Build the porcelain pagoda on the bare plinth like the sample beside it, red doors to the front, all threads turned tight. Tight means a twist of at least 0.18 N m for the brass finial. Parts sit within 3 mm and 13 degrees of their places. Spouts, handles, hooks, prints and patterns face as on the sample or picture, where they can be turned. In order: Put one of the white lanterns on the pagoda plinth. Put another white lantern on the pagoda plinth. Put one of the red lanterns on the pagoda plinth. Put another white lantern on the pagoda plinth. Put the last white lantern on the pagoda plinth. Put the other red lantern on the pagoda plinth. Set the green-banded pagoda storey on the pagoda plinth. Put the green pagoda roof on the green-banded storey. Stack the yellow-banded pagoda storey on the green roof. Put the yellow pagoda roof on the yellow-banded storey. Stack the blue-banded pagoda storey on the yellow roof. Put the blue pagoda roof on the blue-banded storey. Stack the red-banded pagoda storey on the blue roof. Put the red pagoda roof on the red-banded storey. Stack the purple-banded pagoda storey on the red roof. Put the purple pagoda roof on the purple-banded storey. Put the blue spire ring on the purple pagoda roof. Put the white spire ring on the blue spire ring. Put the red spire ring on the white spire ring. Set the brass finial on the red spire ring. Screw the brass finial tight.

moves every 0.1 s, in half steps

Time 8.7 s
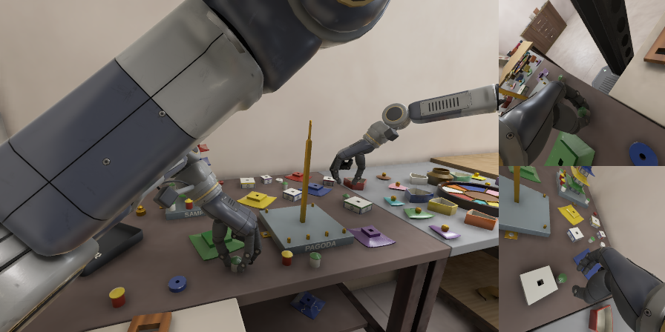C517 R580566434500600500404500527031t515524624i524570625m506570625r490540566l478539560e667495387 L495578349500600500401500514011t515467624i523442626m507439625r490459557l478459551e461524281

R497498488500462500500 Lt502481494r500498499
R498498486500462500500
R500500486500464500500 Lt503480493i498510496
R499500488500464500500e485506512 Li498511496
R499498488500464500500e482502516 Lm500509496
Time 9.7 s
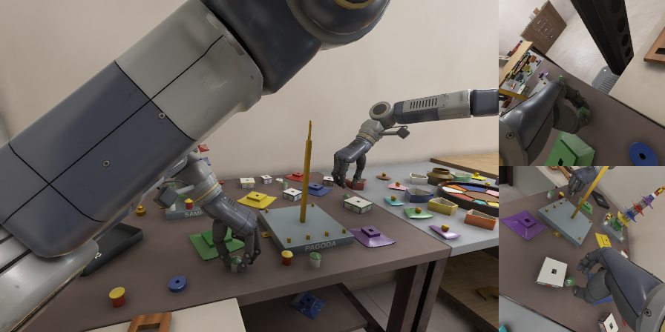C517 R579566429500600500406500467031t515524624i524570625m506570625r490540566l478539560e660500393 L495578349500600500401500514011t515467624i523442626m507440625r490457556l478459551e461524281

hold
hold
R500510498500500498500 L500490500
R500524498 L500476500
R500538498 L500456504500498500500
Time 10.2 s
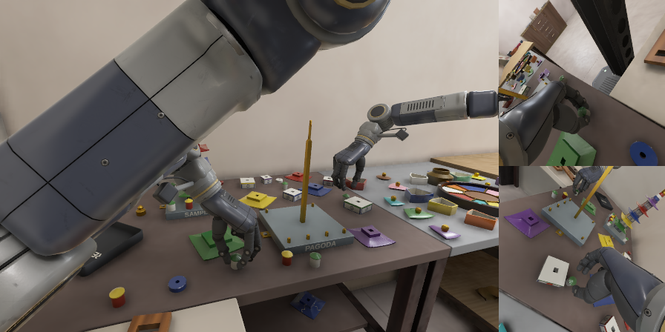C517 R579568429500600500407500463031t515524624i524570625m506570625r490540566l478539560e659501393 L495576349500600500401500514011t515467624i523442626m507440625r490457556l478459551e460524281

R500544498t500505500i500497500m500496500e490520499 L498444514500494500500
R500540498i500496500e490516499 L496448534500484500500
R500528498t500505500i500496500m500496500e492512499 L492458553500476500500
R502514498t500504500i500496500m500496500 L489464567500470500500
Rt500504500i500496500m500496500 L486464575500466500500
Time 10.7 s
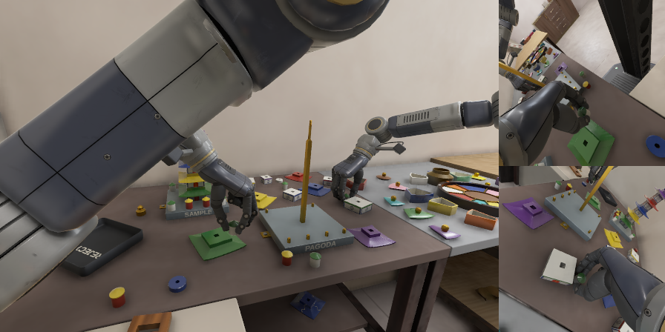C517 R579578428500600500407500463021t515530624i524565625m506565625r490540566l478539560e657505393 L493562360500600500400500497011t515467624i523442626m507440625r490457556l478459551e456523289

R500498498t500504500i500496500m500496500 L486464577502466500500e480492550
R500498498t500504500i500495500m500495500 L488466575502466500500e479488548
Rt500499500i500495500m501500500 L489468567502470500500e483488544
Ri500495500 L490472557502474500500
Rt501506498i500499499m500498499 L494480540502482500500
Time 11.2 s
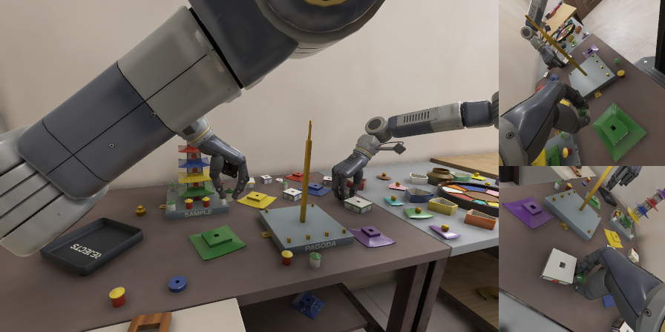C517 R579578429500600500407500463015t515531625i524560626m506562626r490540566l478539560e657505393 L489554379500600500405500470011t515467624i523442626m507440625r490457556l478459551e452520302

Rt502516495i499497498m499493497r500500497l501500498 L497488524502490500500
L499494510500494500500
Rt501511497m500495498r500500497l501501497 L500498500500498500500
Rt500511497i499494498m500493498r500500497l501501497
Rt500513496i499493498m500492497
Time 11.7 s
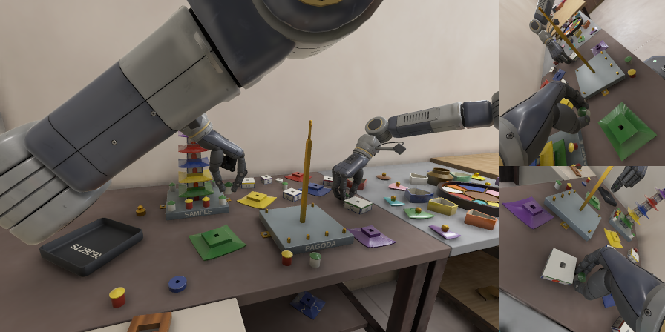C517 R579578429500600500407500463012t516534624i524560625m506562625r490540563l479540556e657505393 L488552384500600500407500463011t515467624i523442626m507440625r490457556l478459551e451520304

Rr500500497l500500498
Rt500514496r500500497l500500498
R500492498l500500498
R500480498r500501497l500501498
R499466494
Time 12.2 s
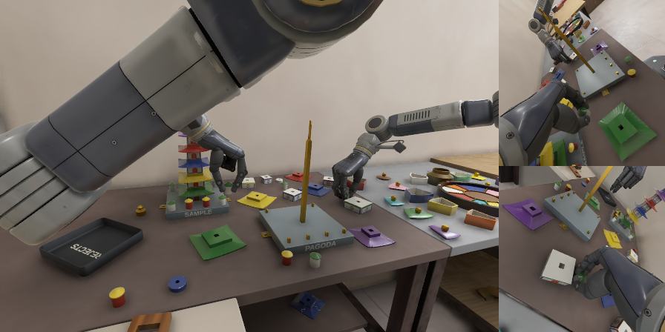C517 R579576429500600500407500463012t515534624i524560625m506562625r490540559l479540553e657504393 L488552383500600500407500463011t515467624i523442626m507440625r490457556l478459551e451520304

R496452485
R488454464r500501499l500501498e516474498
R477470439e517480494
R467486416e515492490
R462492405r500501499e511498491
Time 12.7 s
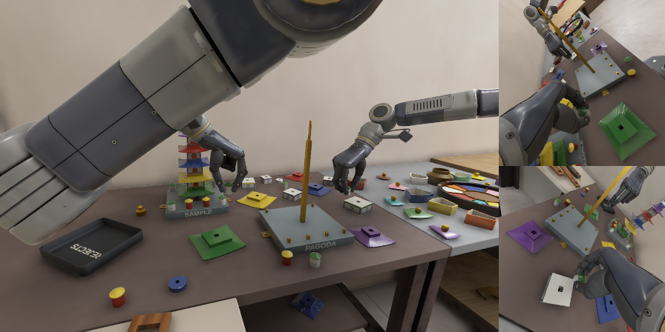C517 R574567416501600500407501463012t515534624i524560625m506562625r490542557l478542551e662499391 L489552383500600500407500463011t515467624i523442626m507440625r490457556l478459551e451520304

R461494401e506496497
R461494399e500494502
R461494399e493494509
R461494399e484498514
R464496406e476500519
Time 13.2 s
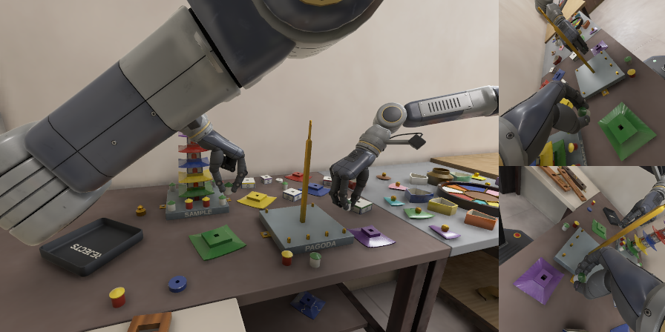C517 R564566391501600500407501463012t515534624i524560625m506562625r490542556l478542551e661498392 L488552383500600500407500463011t515467624i523442626m507440625r490457556l478459551e451520304

R467498416
R475506437500500502500
R488514462
R496514483
hold
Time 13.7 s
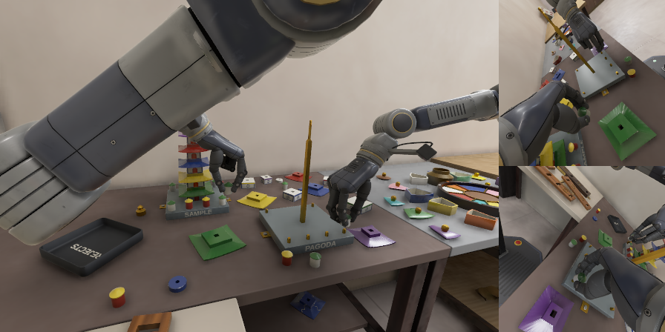C517 R558568374500600500407500463012t515534624i524560625m506562625r490542556l478542551e656501395 L488552383500600500407500463011t515467624i523442626m507440625r490457556l478459551e451520304

hold
R502500498
hold
R502502498
R502508500
R502514500
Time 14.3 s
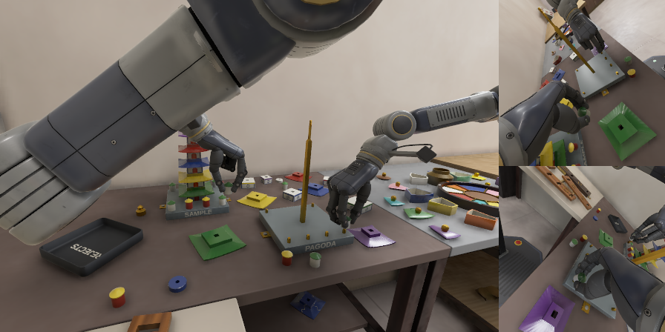C517 R558569374500600500407500463012t515534624i524560625m506562625r490542556l478542551e656501395 L488552383500600500407500463011t515467624i523442626m507440625r490457556l478459551e451520304

R500516500
R500514498
R500512498
R502510498
hold
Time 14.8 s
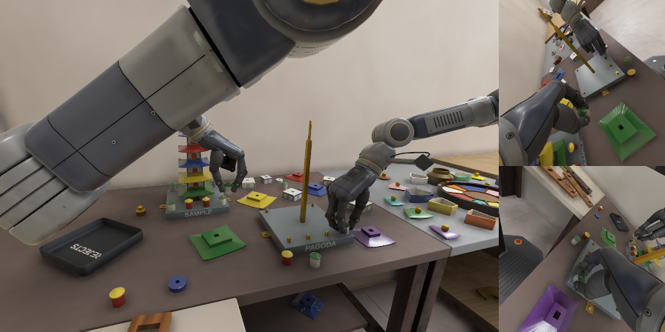C517 R558573374500600500407500463012t515534624i524560625m506562625r490542556l478542551e656504394 L488552383500600500407500463011t515467624i523442626m507440625r490457556l478459551e451520304

hold
Rt499511496i499495498m500493497
R500500500500498498500t500504499i500498499m500498499
Rt500499500i500501500m500501500
Rt500498500i500503500m500502500
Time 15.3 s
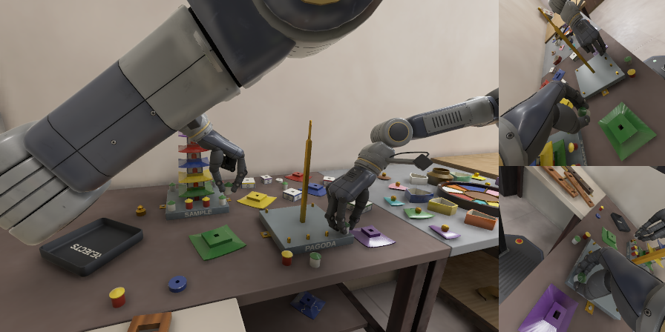C517 R558573374501600500407501462014t515532624i524560625m506563625r490542556l478542551e655503395 L488552383500600500407500463011t515467624i523442626m507440625r490457556l478459551e451520304

R502490498t500497500i500504500m500503500
R502476496t500496500i500504500m500504500 Lt502480493m499510496
R496458496t500493500i500507500m500507500r500500503l500498504
R489446493m500505500r500499504l500499503e492474517
R472458483r500500505l501498506e469486527
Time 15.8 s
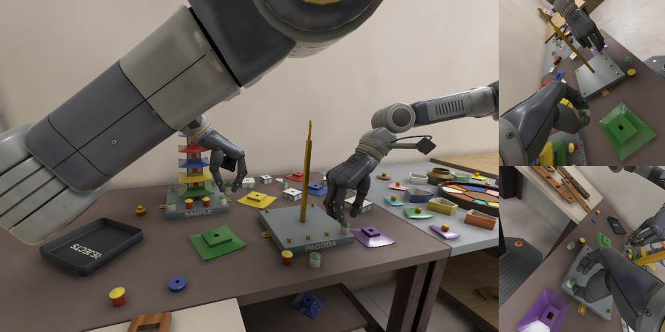C517 R557564374501600500407501462028t515526624i524568625m506569625r490542558l478540553e655499397 L489552383500600500407500463011t515467624i523442626m506440625r490457556l478459551e451520304

R453480471i500502501r500499504
R434500461r500500504l500500503
R418510455l500500502
R413514450l500500502
R413512450r500500502
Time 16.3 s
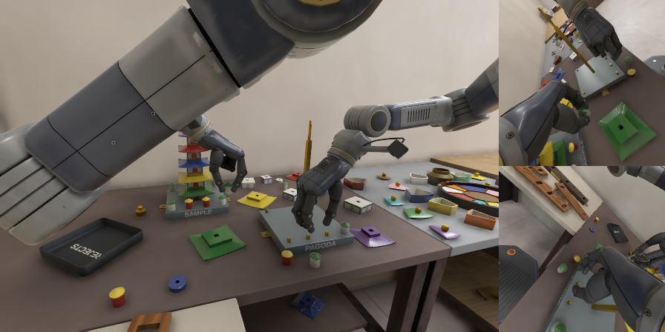C517 R535564362501600500407501462031t515524624i524570626m506570625r490542564l478539558e632508404 L488552383500600500407500463011t515467624i523442626m506440625r490457556l478459551e451520304

R422512455e405530504
R436510461r500499501l501500501e422524497
R455506473r500499501e446516496
R474504483500502502500e468508497
R491500491
